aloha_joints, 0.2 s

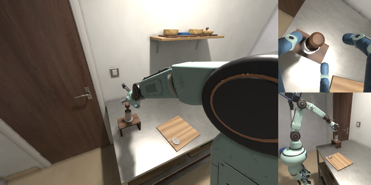R joints -12 9 111 0 13 91, 579 124 314, 66 15 -74, 19 -98 -3, 76, tips 0 -51 147, 37 22 146, -38 22 146. Torso joints 311. Base. Camera 56 189 733, 81 -20 -56, -24 -97 0
[-0.207, 0.155, 1.929, 0.001, 0.226, 1.593, 0.53, 0.000, -0.051, 0.147, 0.037, 0.022, 0.146, -0.038, 0.022, 0.146, 0.311, 0.000, 0.000, 0.000]

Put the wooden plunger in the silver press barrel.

[-0.205, 0.059, 1.979, -0.007, 0.301, 1.608, 0.51, 0.000, -0.044, 0.147, 0.038, 0.022, 0.146, -0.038, 0.022, 0.146, 0.311, 0.000, 0.000, 0.000]
